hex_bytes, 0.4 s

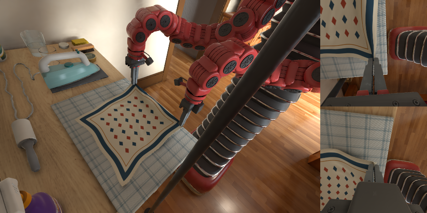R -56 446 589, 0 100 0, 71 0 70, 3. L 168 445 361, 0 100 0, 72 0 70, 3. Camera 535, 12 71 69, 99 -17 0

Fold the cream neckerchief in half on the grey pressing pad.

7F978B7E783281C7FFEE17FC7917EE8477FC800F24
